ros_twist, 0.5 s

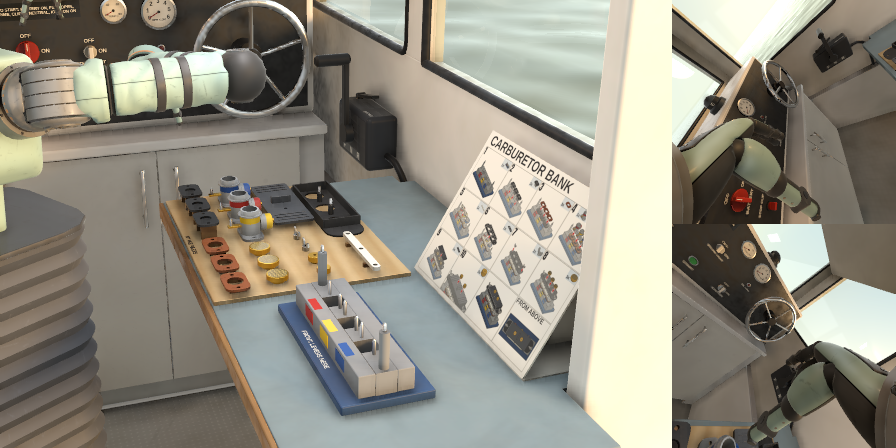R 496 -40 241, 45 8 -89, 81 39 44, 61, tips 13 -11 103, 13 89 104, 5 37 62. L 440 371 383, 0 0 -100, -100 0 0, 81, tips 13 10 103, 18 -89 104, 3 -89 105. Base. Camera -817 -1516 786, 72 58 -39, 63 -78 0

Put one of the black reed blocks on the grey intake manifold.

right_twist: {linear: {x: -0.104, y: -0.173, z: -0.160}, angular: {x: 0.27, y: 0.70, z: -1.27}}
right_gripper: {position: 0.061}
right_thumb: {thumb_x: 0.000, thumb_y: 0.000, thumb_z: 0.000}
right_index: {index_x: 0.000, index_y: 0.000, index_z: 0.000}
right_middle: {middle_x: 0.000, middle_y: 0.000, middle_z: 0.000}
left_twist: {linear: {x: 0.000, y: 0.000, z: 0.000}, angular: {x: 0.00, y: 0.00, z: 0.00}}
left_gripper: {position: 0.081}
left_thumb: {thumb_x: 0.000, thumb_y: 0.000, thumb_z: 0.000}
left_index: {index_x: 0.000, index_y: 0.000, index_z: 0.000}
left_middle: {middle_x: 0.000, middle_y: 0.000, middle_z: 0.000}
cmd_vel: {linear: {x: 0.000, y: 0.000}, angular: {z: 0.000}}
